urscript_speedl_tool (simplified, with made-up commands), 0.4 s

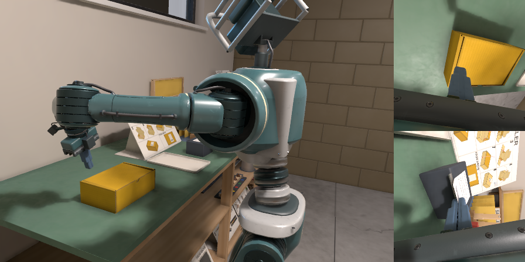R 113 440 1601, -84 32 45, -28 -95 15, 0. L -341 364 955, 14 95 29, 40 -32 86, 0. Base. Camera 526, 1 24 97, 100 -5 0

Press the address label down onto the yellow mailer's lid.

right: speedl(in_tool([0.013, 0.149, -0.100, 0.05, 0.00, 0.01]), a=5)
right: rq_move(255)
left: speedl(in_tool([0.000, 0.000, 0.000, 0.00, 0.00, 0.00]), a=5)
left: rq_move(255)
set_base([0.000, 0.000, 0.000])
